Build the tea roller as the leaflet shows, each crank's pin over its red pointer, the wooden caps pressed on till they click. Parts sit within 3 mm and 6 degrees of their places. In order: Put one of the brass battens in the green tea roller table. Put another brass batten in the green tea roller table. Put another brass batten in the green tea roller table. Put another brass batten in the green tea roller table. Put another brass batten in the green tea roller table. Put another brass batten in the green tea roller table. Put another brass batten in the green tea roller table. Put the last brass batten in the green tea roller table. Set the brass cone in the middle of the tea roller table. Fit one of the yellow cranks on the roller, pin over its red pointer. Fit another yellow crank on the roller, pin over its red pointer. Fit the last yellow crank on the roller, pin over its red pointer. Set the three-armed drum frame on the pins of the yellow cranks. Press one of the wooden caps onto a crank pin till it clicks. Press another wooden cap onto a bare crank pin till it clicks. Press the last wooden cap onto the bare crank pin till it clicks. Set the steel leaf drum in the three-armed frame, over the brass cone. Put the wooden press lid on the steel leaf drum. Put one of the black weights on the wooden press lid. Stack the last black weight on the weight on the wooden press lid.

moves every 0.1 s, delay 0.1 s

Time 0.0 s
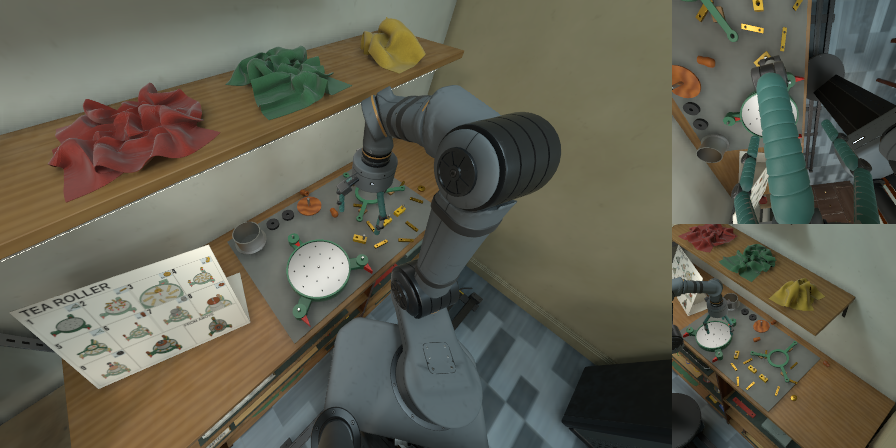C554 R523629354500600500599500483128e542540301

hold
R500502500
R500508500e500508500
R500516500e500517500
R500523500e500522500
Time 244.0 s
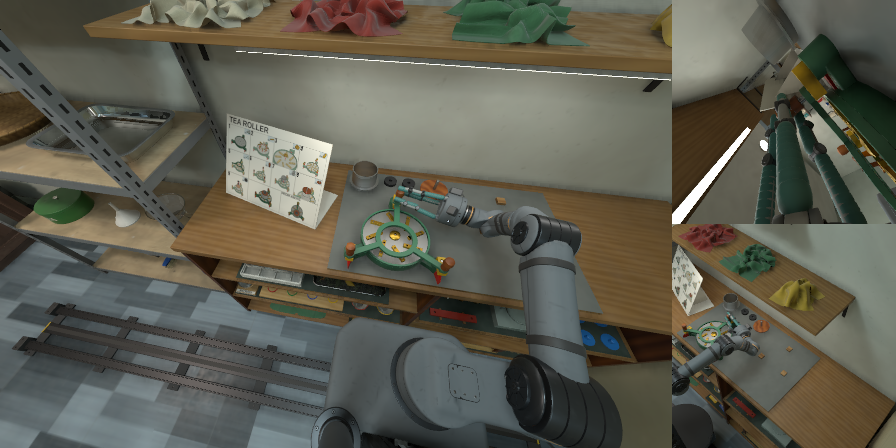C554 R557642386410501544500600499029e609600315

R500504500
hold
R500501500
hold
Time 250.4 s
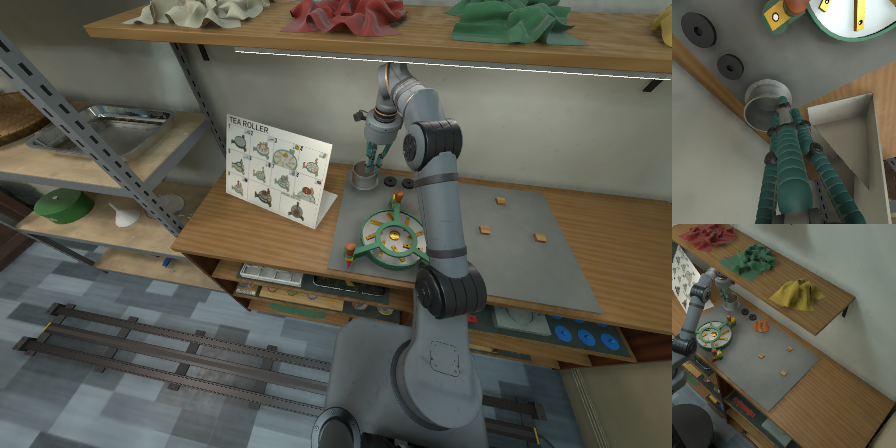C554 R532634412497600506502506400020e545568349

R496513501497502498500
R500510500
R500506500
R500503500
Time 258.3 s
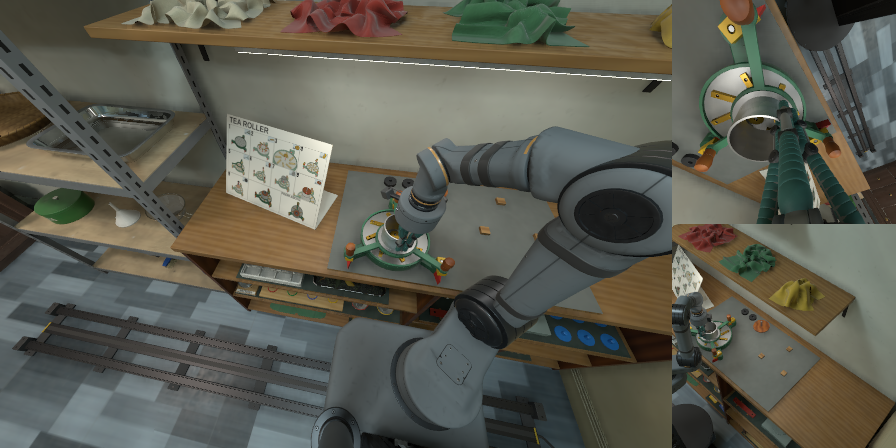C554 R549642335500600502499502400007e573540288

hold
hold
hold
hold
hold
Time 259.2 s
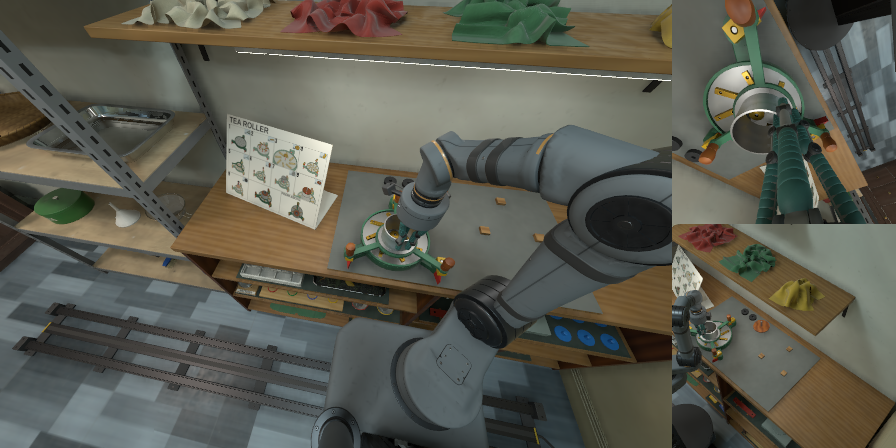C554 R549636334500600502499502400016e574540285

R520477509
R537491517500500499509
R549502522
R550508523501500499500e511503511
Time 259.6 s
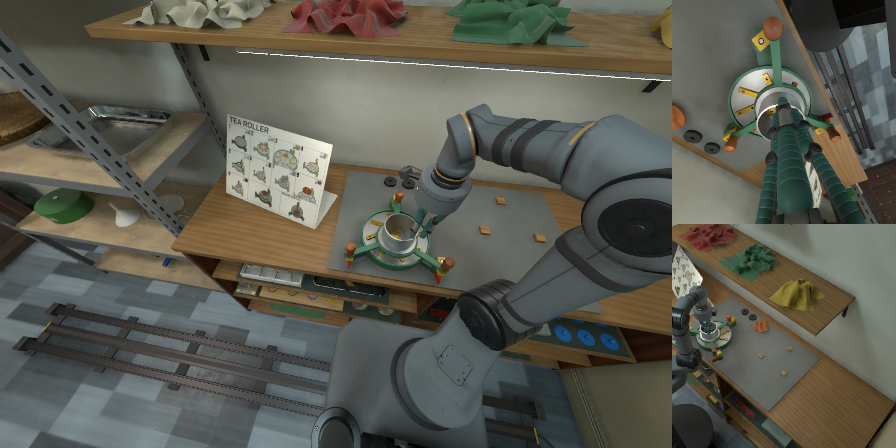C554 R560628339501600502499502400020e576540283

R550510524502500499500
R548510526
R544509533502500499500
R539510538502500499500
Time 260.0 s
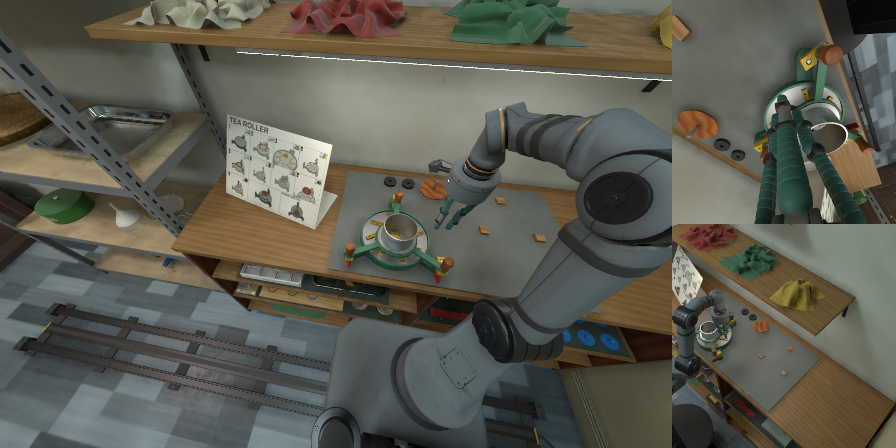C554 R581632350501600503499503400025e581541290

R533509542502500499500
R527507547
R519506553502500498500
R512506555
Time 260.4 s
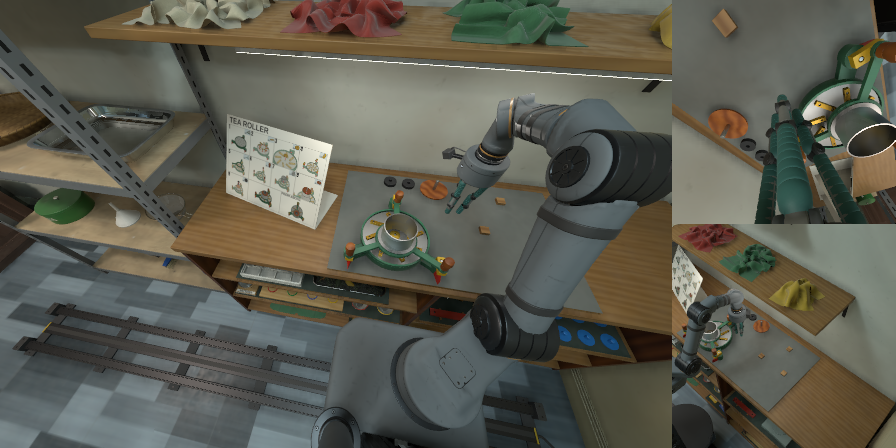C554 R595636369501600504499504400025e585547307

R507505556503500499500
R505504556503500499500
R504504557
R503504555502500499500
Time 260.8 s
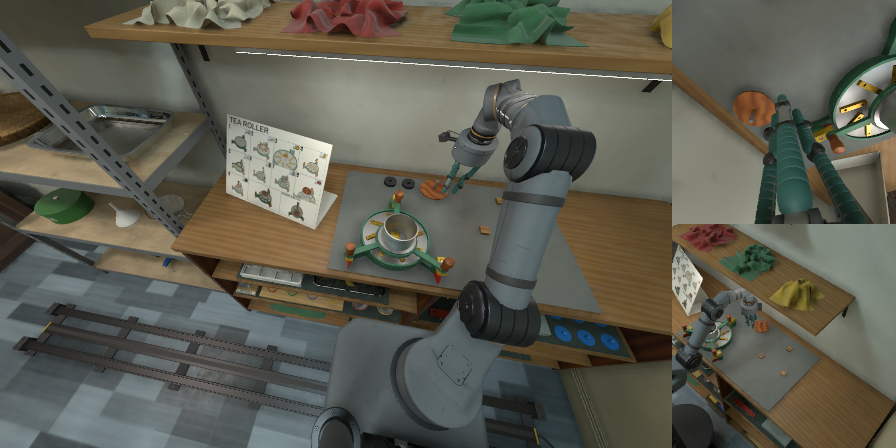C554 R599638393502600506499506400025e585558328

R502504548
R502505538502500499500
R501508524
R500511513502500499500
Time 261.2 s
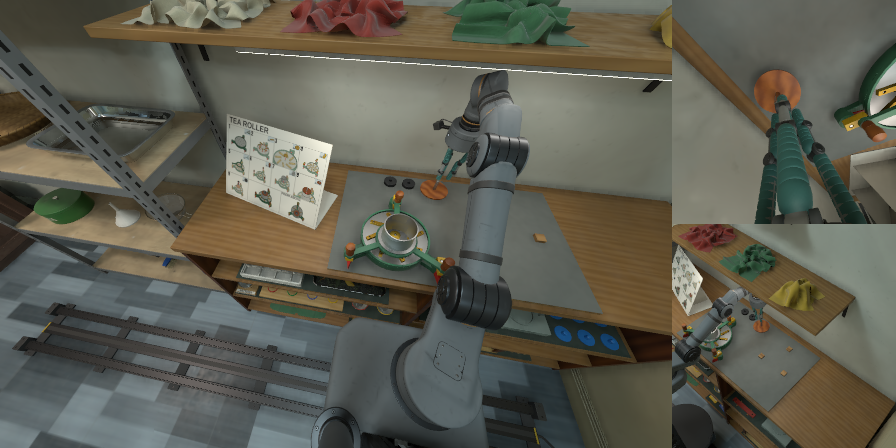C554 R600640410502600507499507400025e583574348

R501509506
R500505502
hold
R499500501
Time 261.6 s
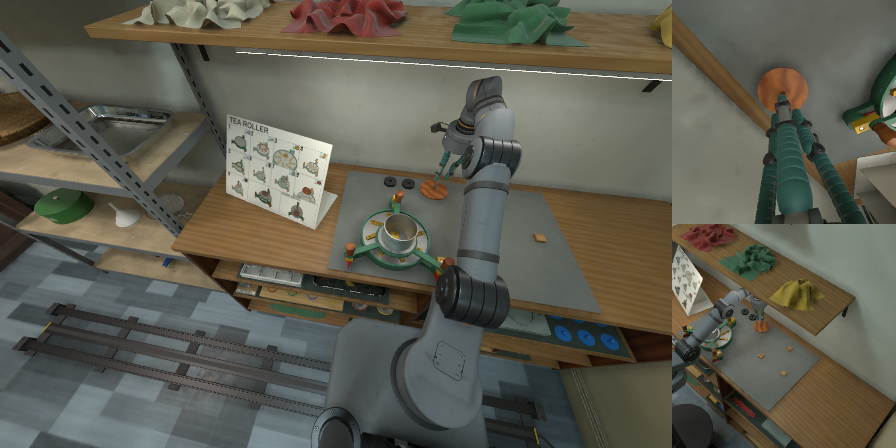C554 R600643412503600508499508400025e583577350

hold
hold
R500507501
R500514502499500499500
R501522502
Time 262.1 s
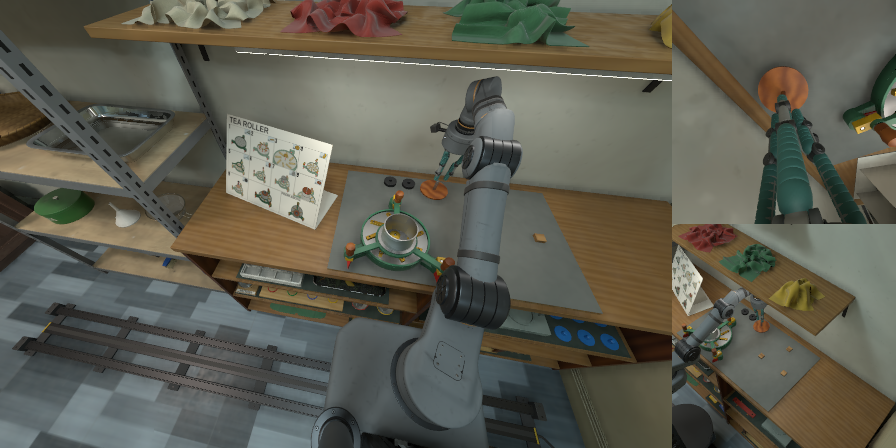C554 R600644413503600509499509400025e583577350

R502527503e505511500
R502524502
R502517501
R500509501
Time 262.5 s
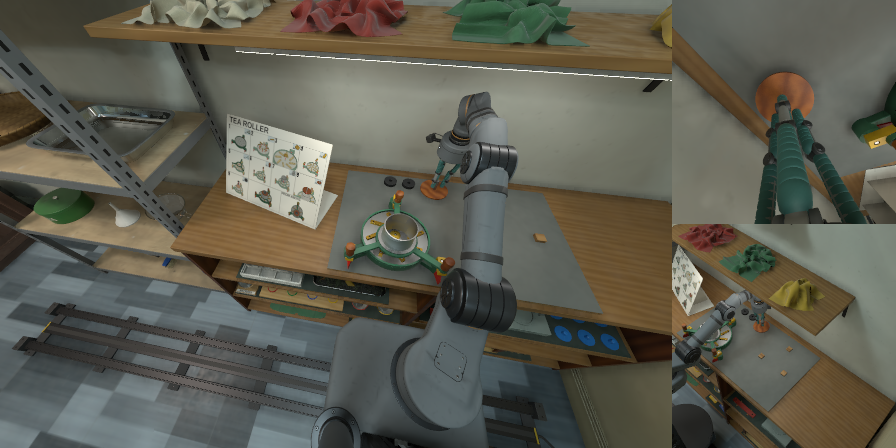C554 R601655414504600507499507400025e584582351

R500504501
hold
R500500500
R500500500500500500475
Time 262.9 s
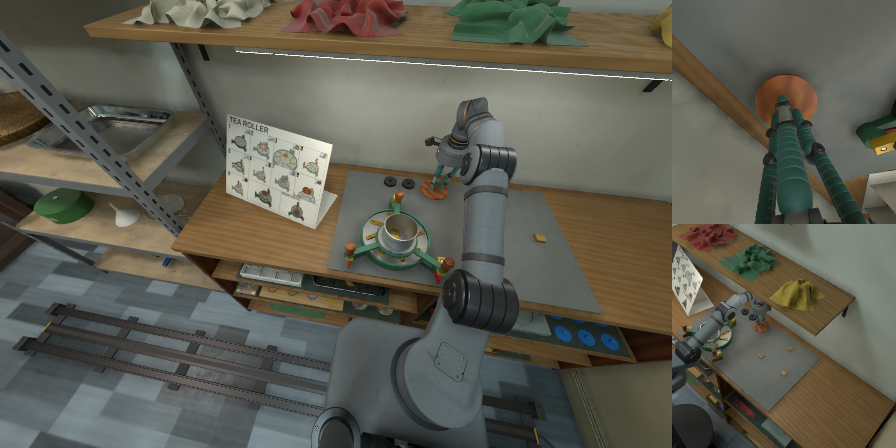C554 R601657414504600508499508400025e584583351

hold
hold
hold
R500500500
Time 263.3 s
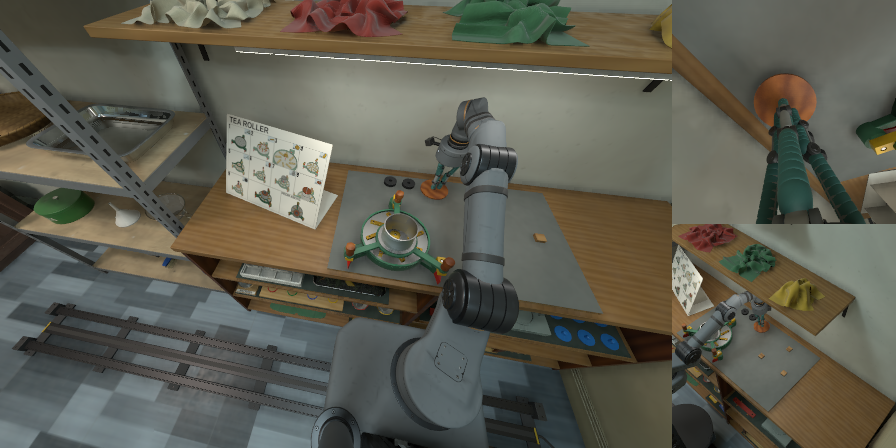C554 R601657414504600507499508400012e584582351

hold
hold
hold
hold
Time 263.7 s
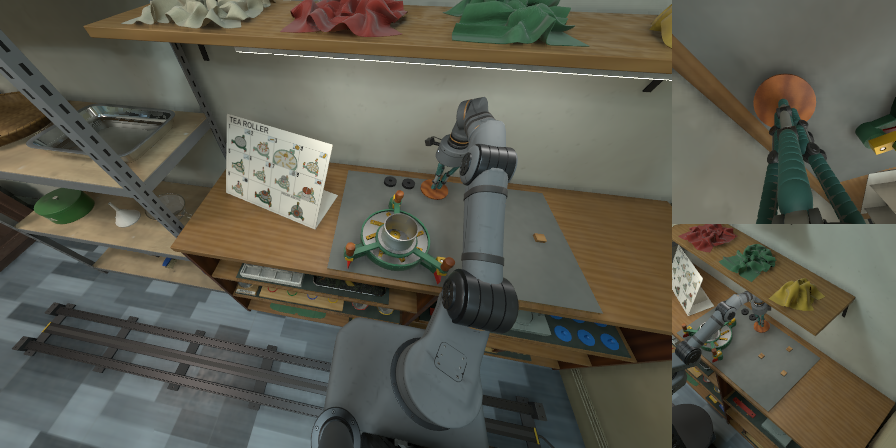C554 R601657414504600507499507400011e584583351

hold
R499493500
R498485497
R496479488
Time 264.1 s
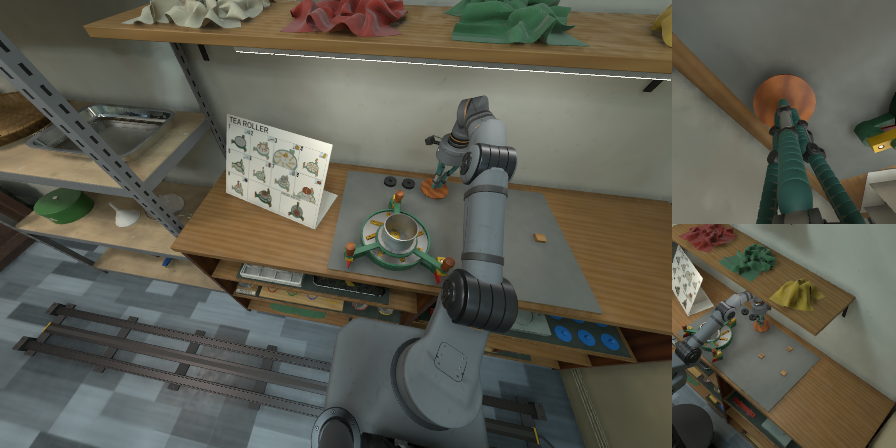C554 R600655414504600507499508400011e584582351

R493476476
R489477464
R486480456499500500500
R484481453
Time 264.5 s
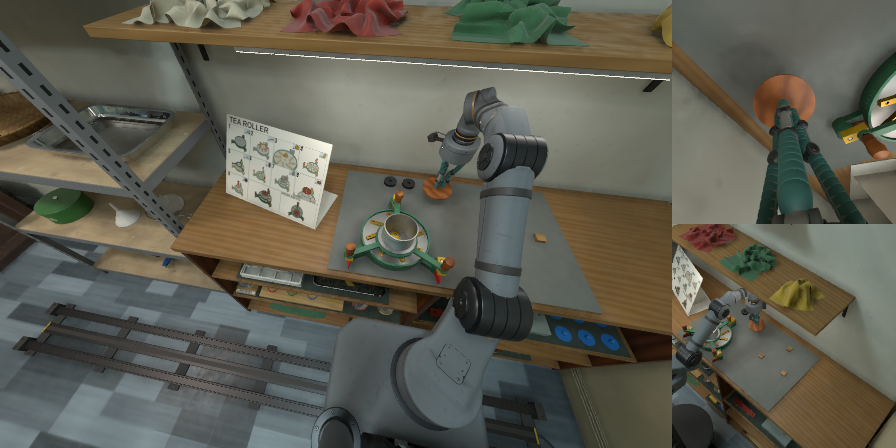C554 R597646402505600508499508400010e584569340

R484481453498500501500
R484482453
R485482453
R485482454
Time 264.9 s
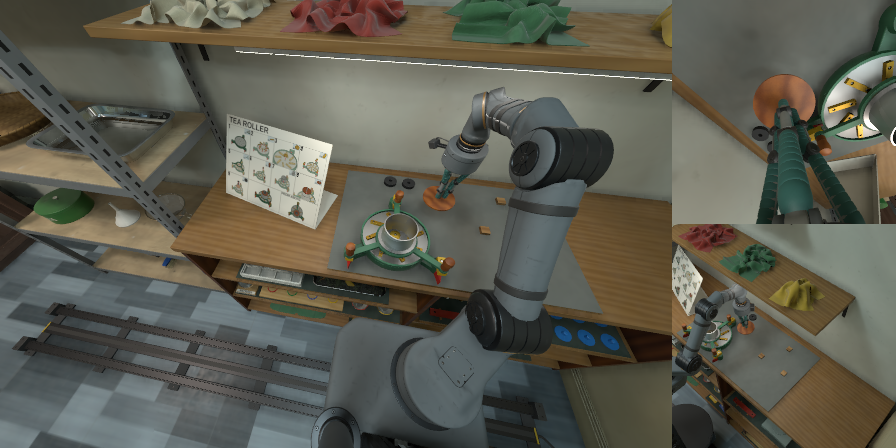C554 R590638382504600508499508400010e583554320

R484482454498500500500
R484482454
R484482454497500501500
R484482454
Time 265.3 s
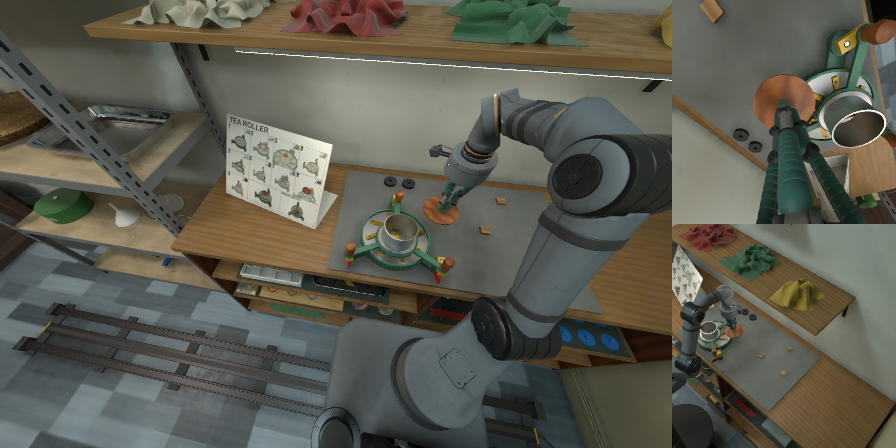C554 R583630362505600508499508400010e581545301

R480482457
R470484467
R459487479498500500500
R452491494
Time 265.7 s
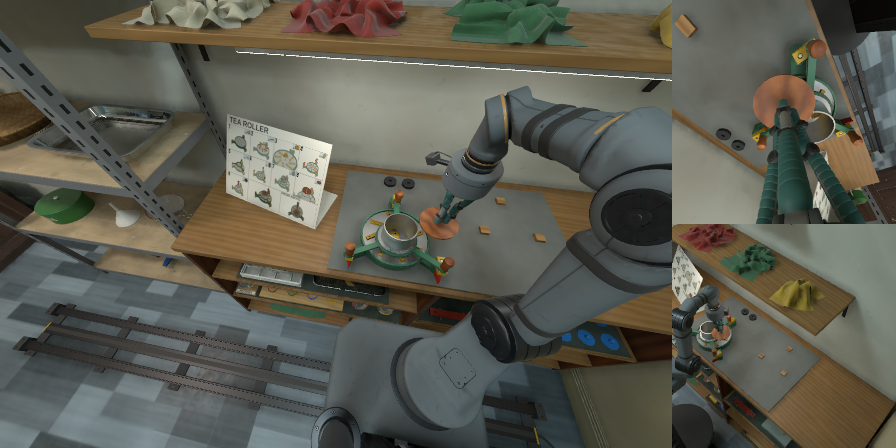C554 R572623346504600507499507400010e580540284

R451495506
R457498510
R466500508499500501500
R480505504
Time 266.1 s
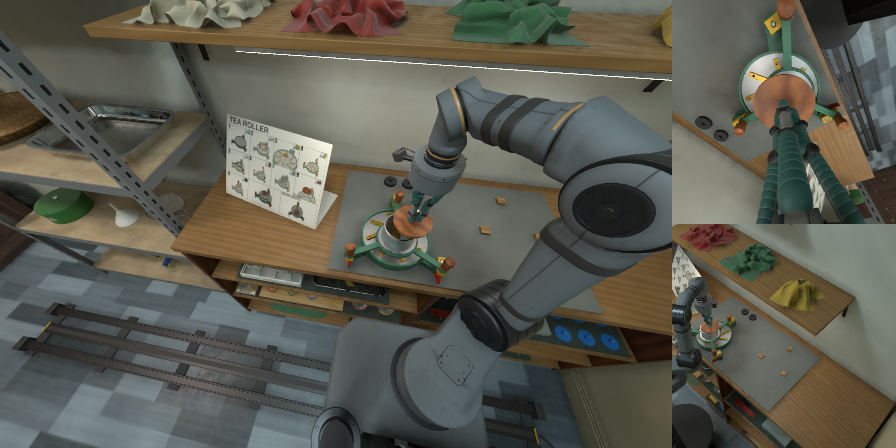C554 R553621347504600505499505400010e574540288

R490509502
R497508501
R500505500
hold
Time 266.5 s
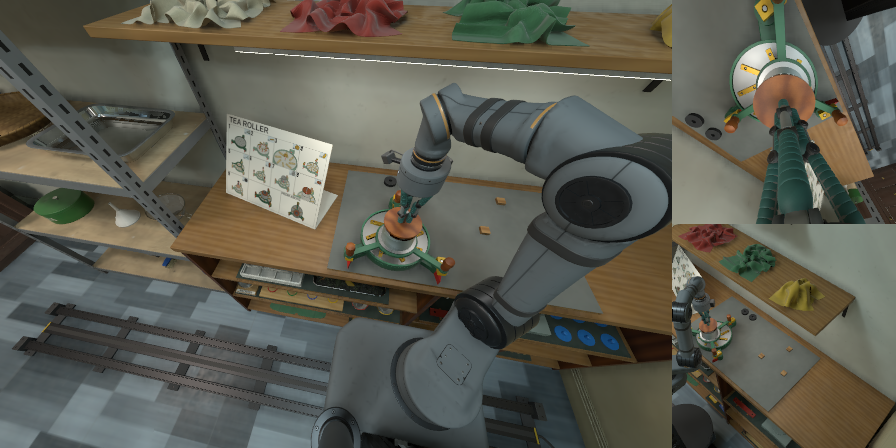C554 R549624348504600504499505400010e571540292

hold
hold
R500501501499500500500
R500503501498500500500e501504507
R500504501498500501500
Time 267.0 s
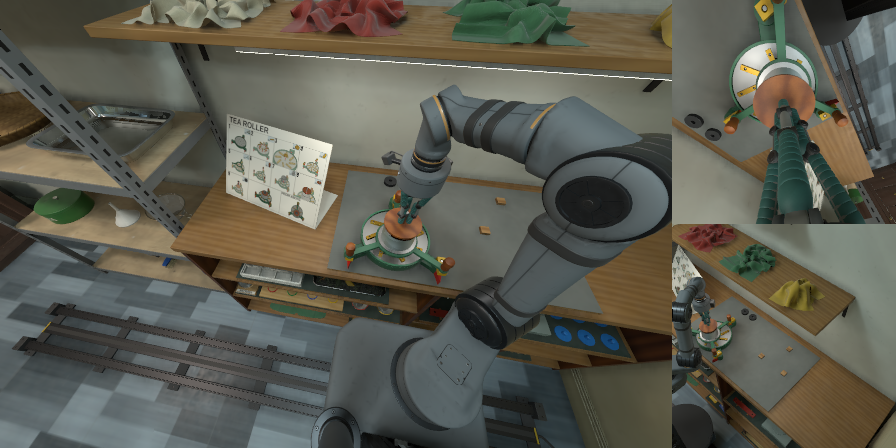C554 R549625348503600504499504400010e571541292

R500505499499500501500
R500505500
R499505500
R500504499
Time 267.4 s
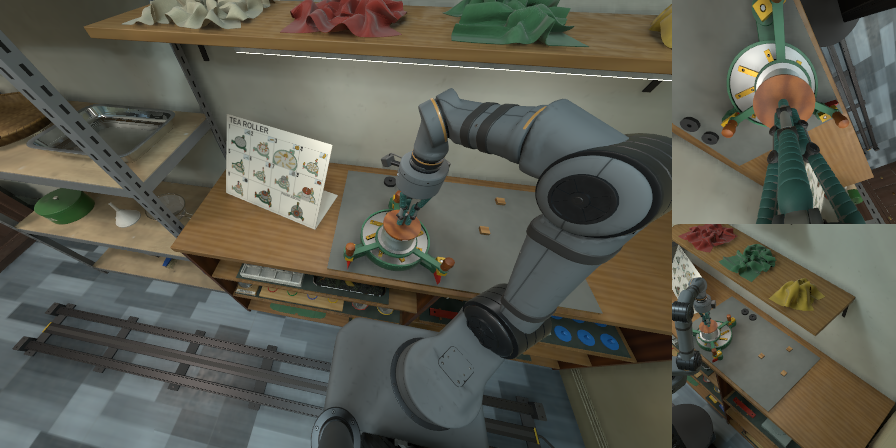C554 R549627348503600502499502400010e572542294

R500503499
hold
hold
hold
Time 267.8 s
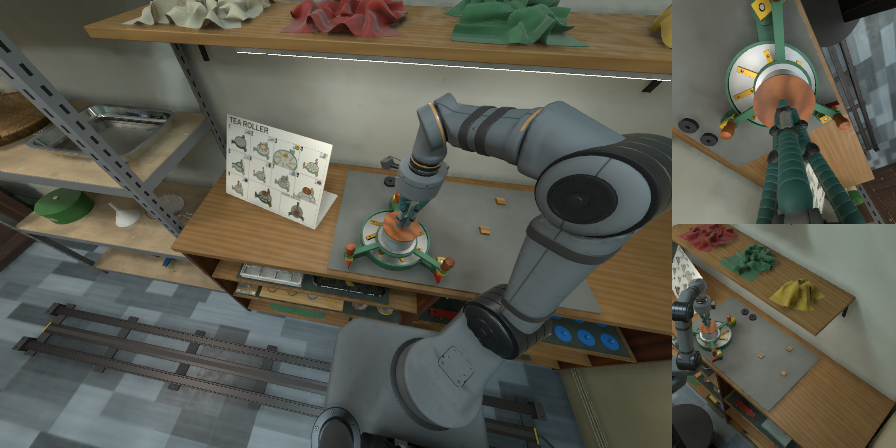C554 R549628348503600502499502400010e572542294

R500500500500500500510
R500500500500500500508
hold
hold
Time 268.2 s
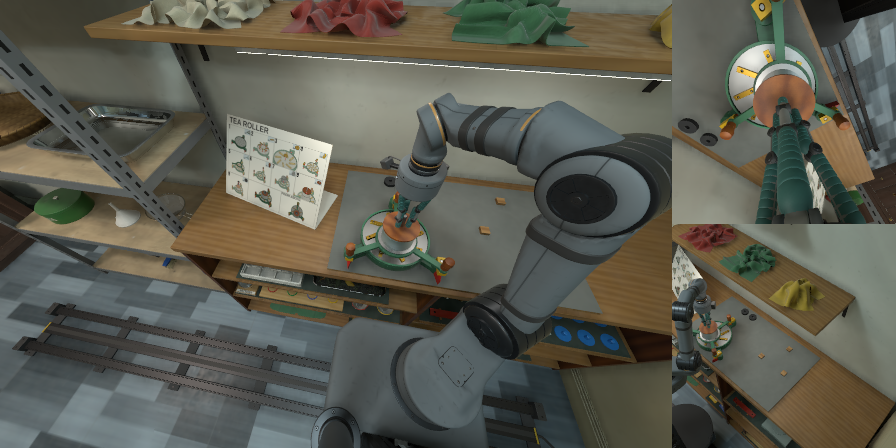C554 R549628348503600502499502400019e571542294

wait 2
R500492500
R500482500
R500471499
R503466497
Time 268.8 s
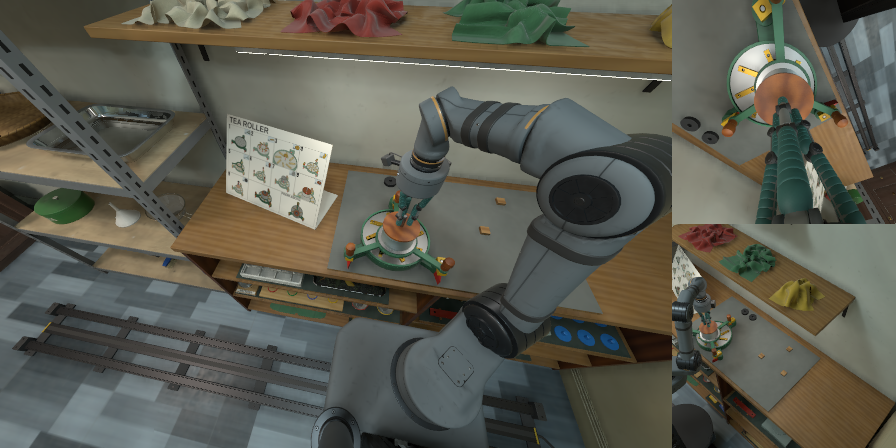C554 R549625348503600502499502400018e572542293

R520478490
R536495485501500500540
R544510496501500500540
R539520514501500500540
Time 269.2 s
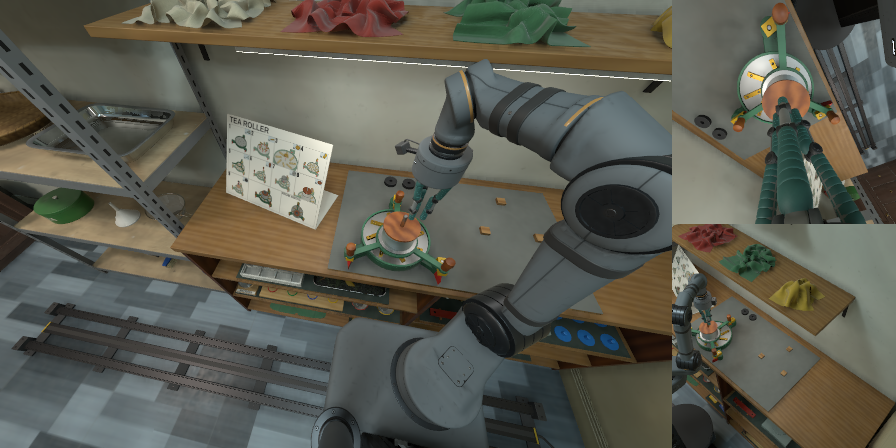C554 R557616344503600503499503400019e576540286

R527525534501500500540
R516523546502500500500
R509521551502500499500
R506520552502500499500
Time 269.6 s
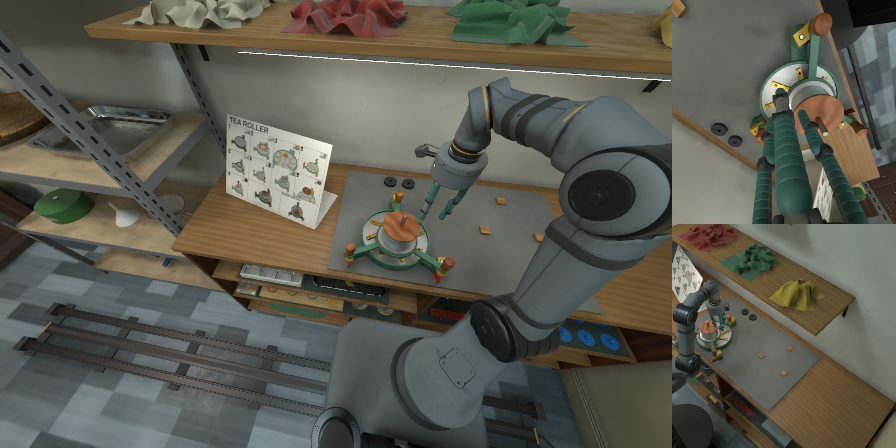C554 R570625356502600504499504400051e578542295

R504520554503500499500
R504519553
R503519553503500500500
R503520554
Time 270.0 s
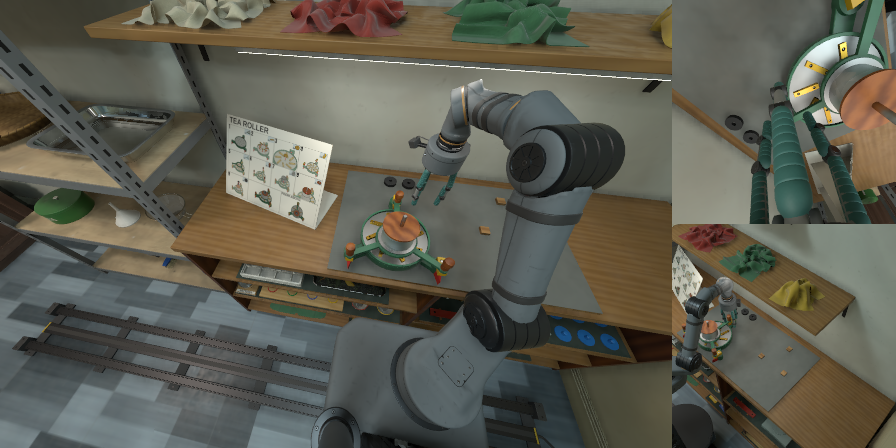C554 R573634378503600506499506400065e575550316

R504520554503500500500
R504519554
R503519553503500500500
R503519552503500499500
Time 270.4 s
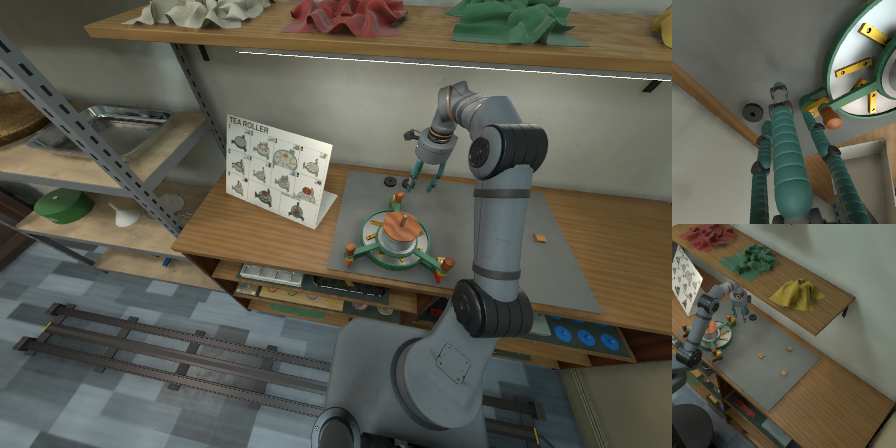C554 R575642400502600507499507400065e573562336

R503517544503500499500
R502515535
R501514523
R499513513502500500500
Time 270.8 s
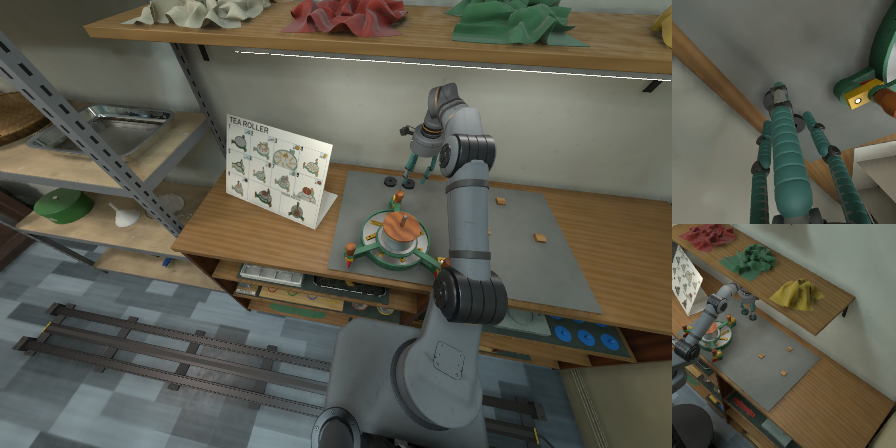C554 R577650419502600509499509400065e570578353

R500509505
R500505502
hold
hold
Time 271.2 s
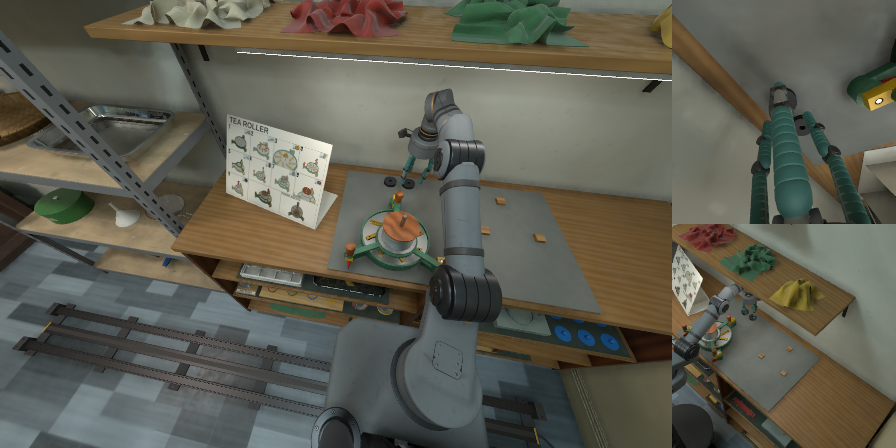C554 R576654422502599510499510401065e569582356

hold
hold
R501506500e503505499
R502513500500499500500
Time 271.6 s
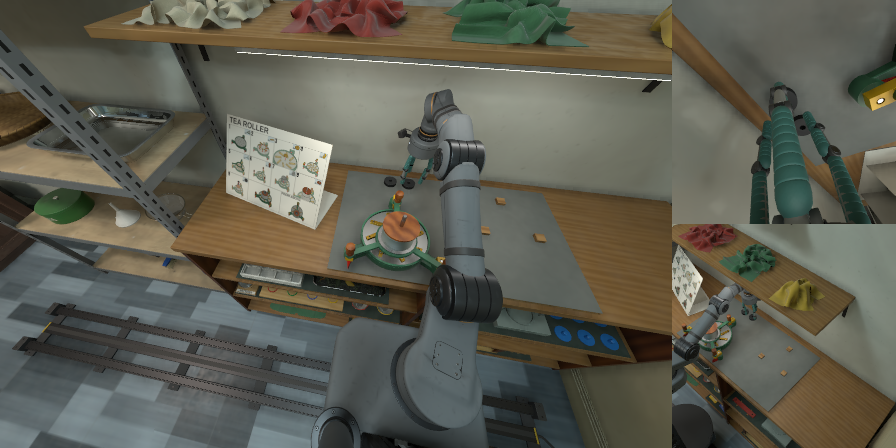C554 R577655422502599511499511401065e569582356

R502516501
R501515502
R499510501
R500505501
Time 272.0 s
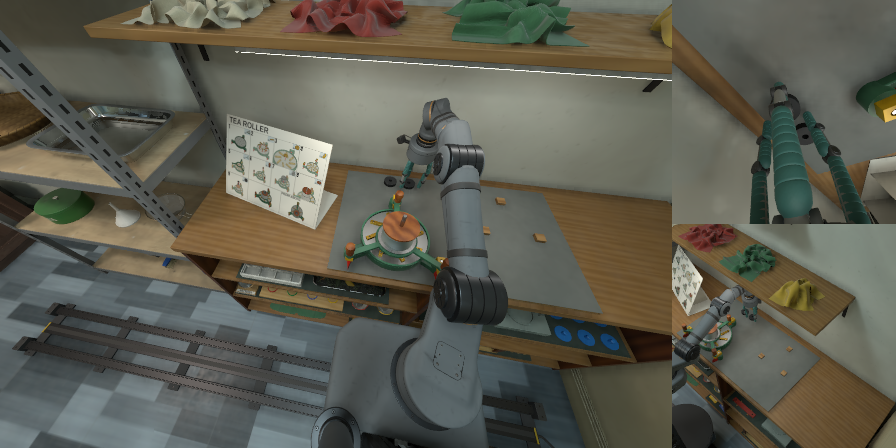C554 R577661423502599511500511401065e571585356

hold
hold
R500500500500500500474
hold
hold
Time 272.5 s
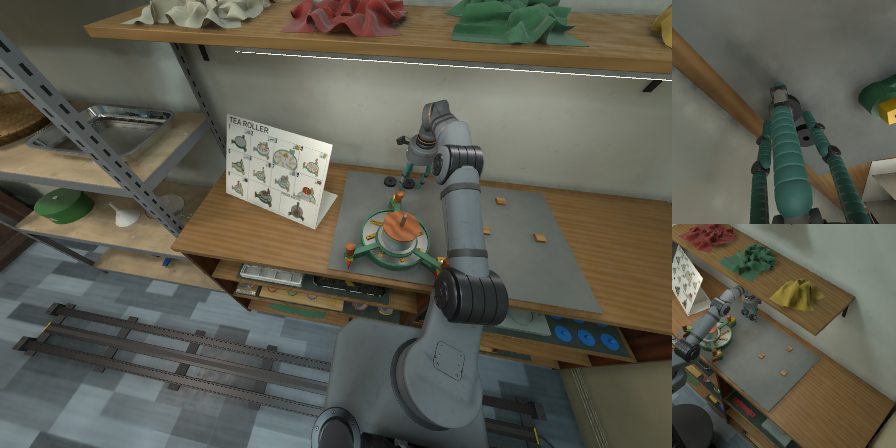C554 R577662423502599511500511401065e571586356

hold
hold
hold
hold
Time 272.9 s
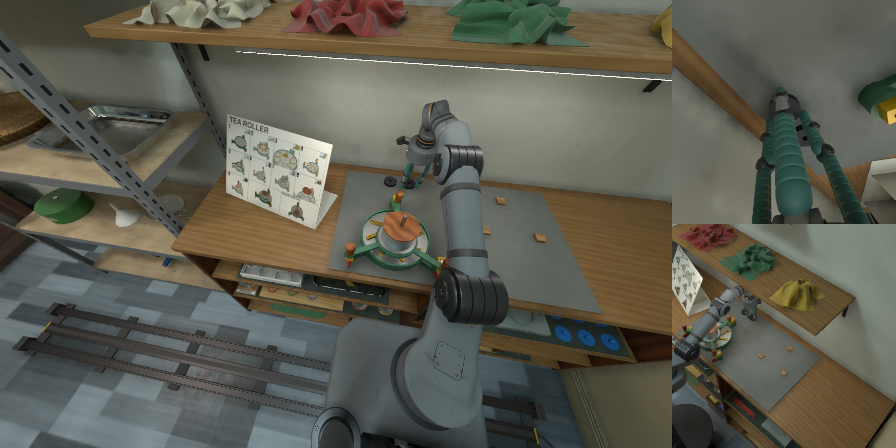C554 R577662423502599511500511401049e571586356

hold
hold
hold
R500493498
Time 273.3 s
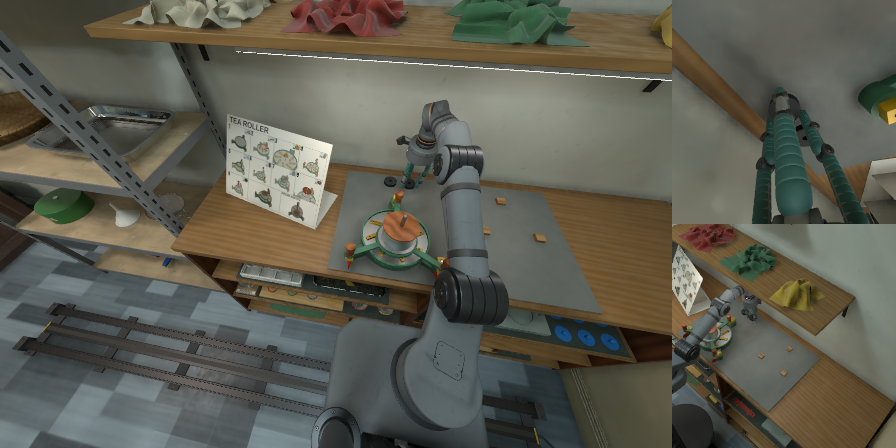C554 R577662423502599511499511401048e571586356

R500484495
R498477485
R497474474
R496474463
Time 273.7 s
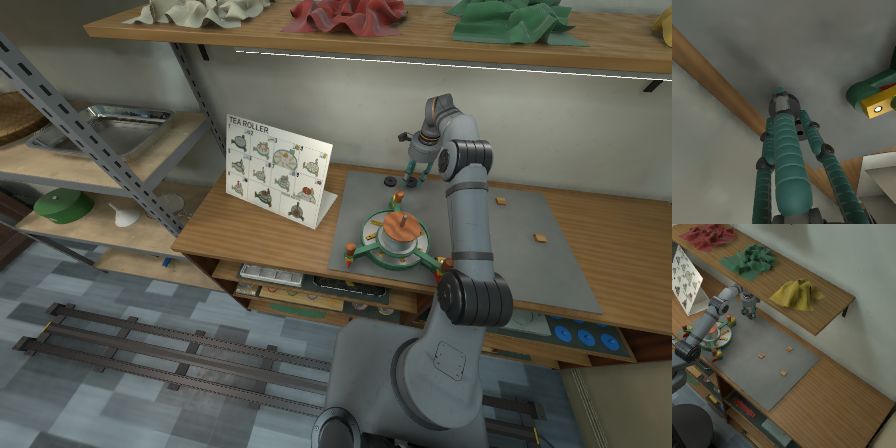C554 R577655418502599511500511401048e571580352

R495476455499500500500
R495477452
R495476451
R495476451
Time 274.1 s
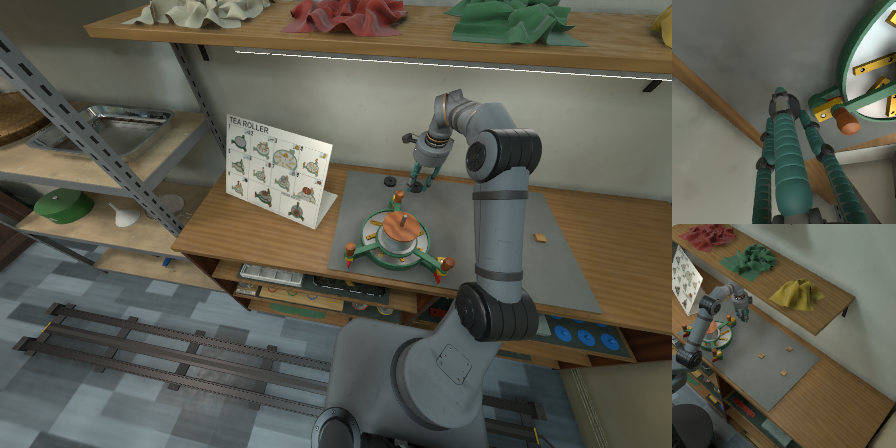C554 R575645399503599512500512401048e574563335

R495477452
R495477452497500500500
R494477452
R494477452
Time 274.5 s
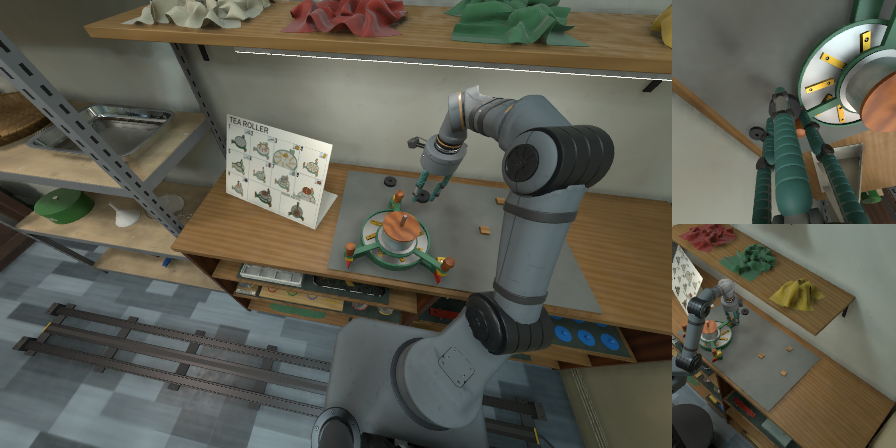C554 R573635379503599511500511401048e576551315

R495477452
R495477453
R493476453
R488475455498501501500
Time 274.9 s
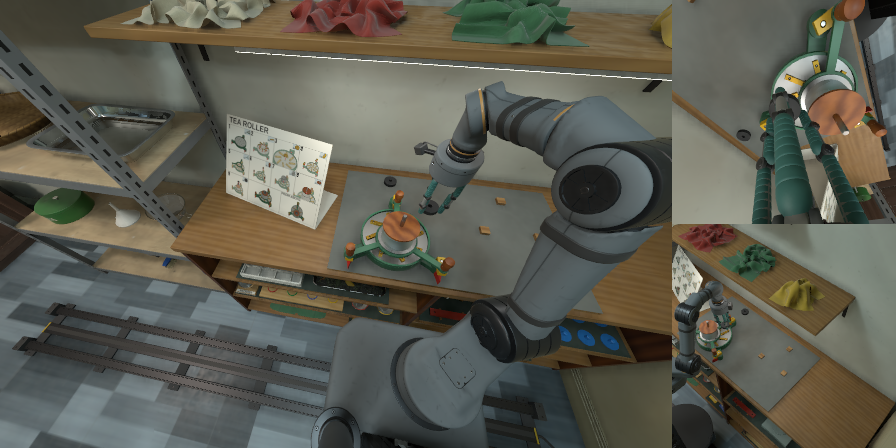C554 R571625358503599511500511401048e578543295

R483475459
R471478475498500500500
R461482492
R460489506497500500500
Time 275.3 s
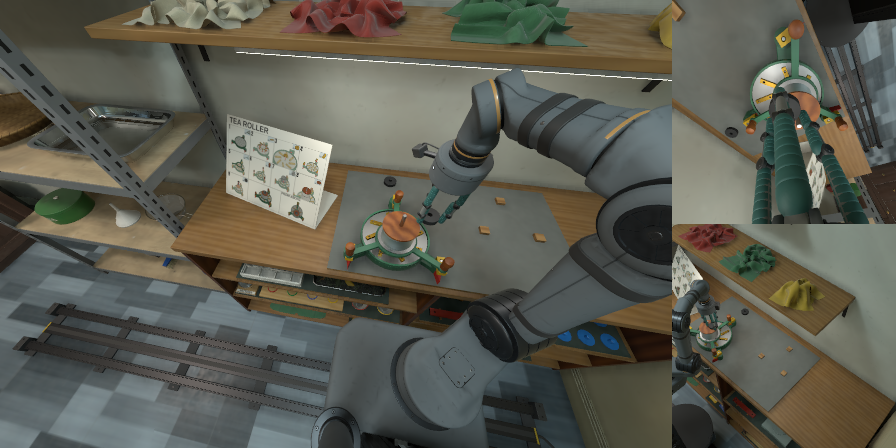C554 R561615344503599510499510401048e579540281

R467495512
R480503510
R491508505
R497508501
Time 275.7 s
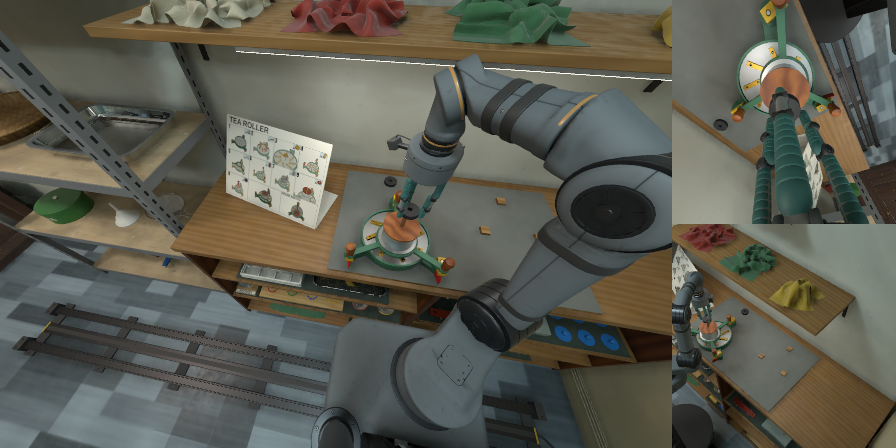C554 R550614347503600507499507400048e573540288

R499505500
hold
hold
hold
R500500500501500500500
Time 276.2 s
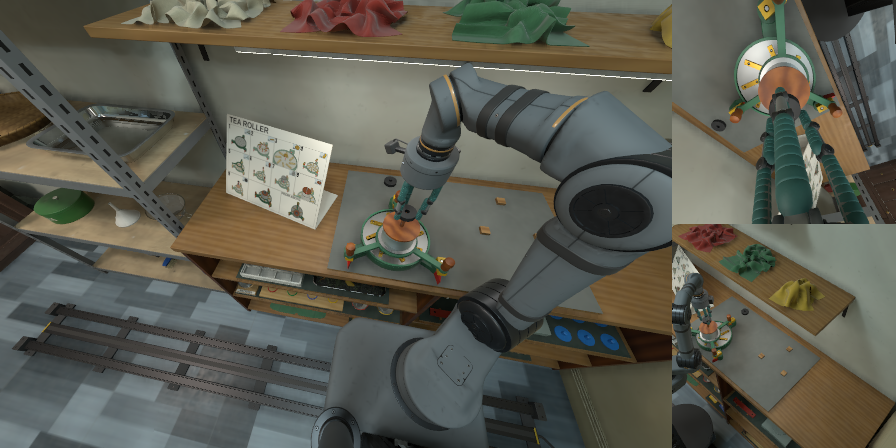C554 R549616348503600508499508400048e573540289

R500502500503500500500
R500503499504500500500
R501504499
R500504500
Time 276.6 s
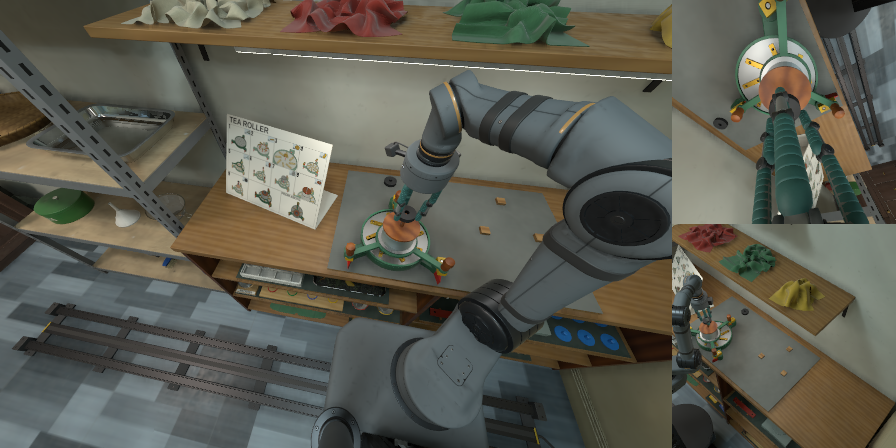C554 R549617347503599512499512401048e574540287

R500505500
R500505500
R500505500
R500504500
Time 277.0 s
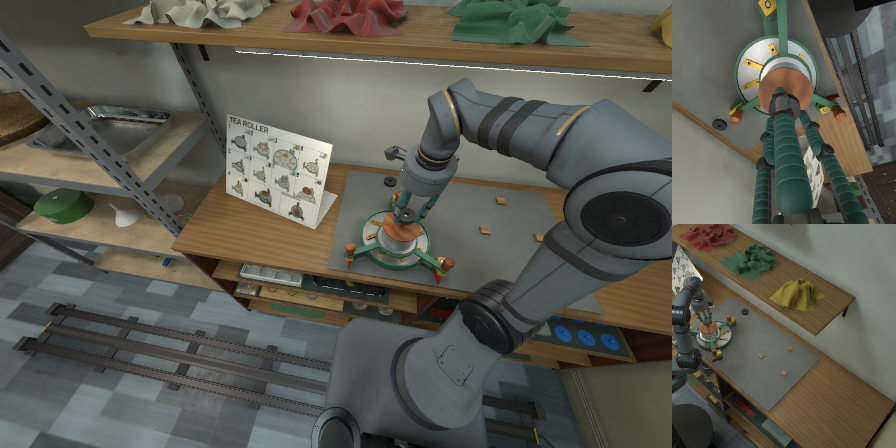C554 R549620347503599512499512401048e574540287

R500504500
R500505500
R500505500
R500505500
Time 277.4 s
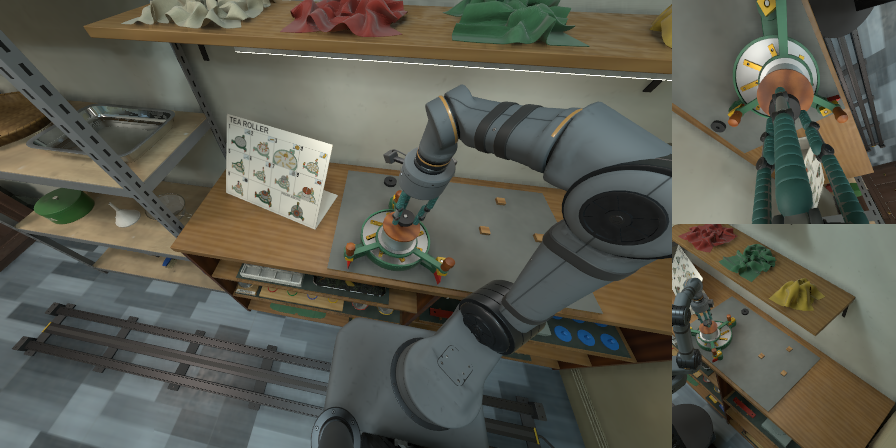C554 R549622348502599512499512401048e574540287

R500505499
R500504499
R500504500
R500505500
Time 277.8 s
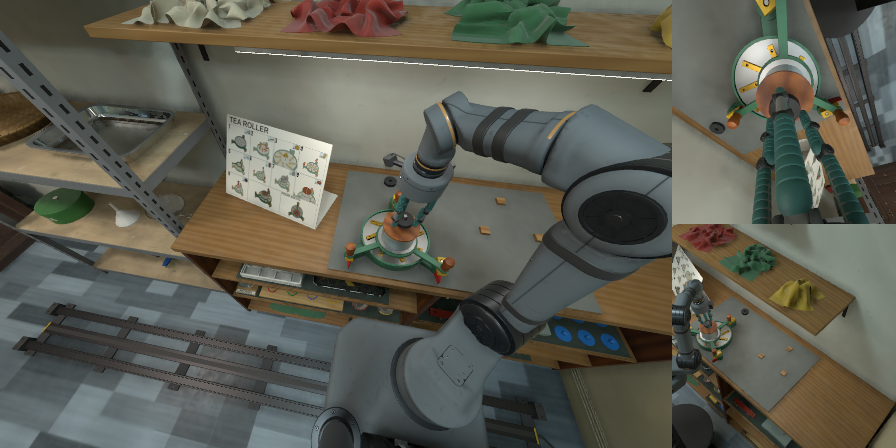C554 R549624347502599512499512401048e574540287

R500505500
R500505500
R500505500
R500505500
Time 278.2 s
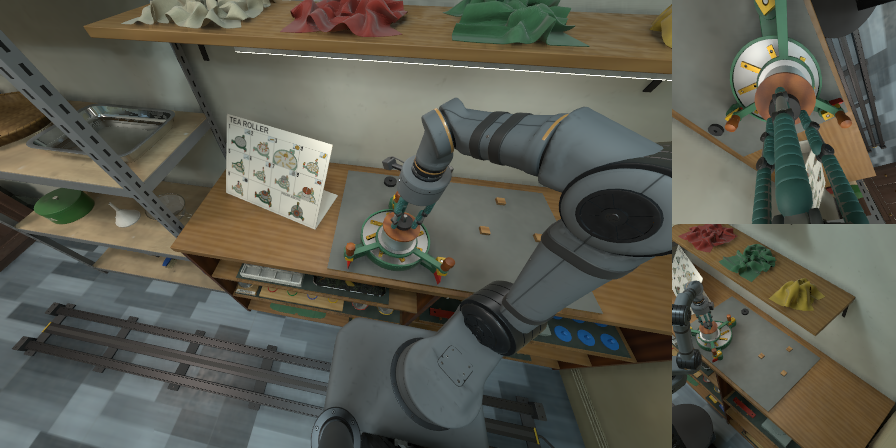C554 R549627347502599512499512401048e574540288

R500504500
R500503500
R500502499
R500501499
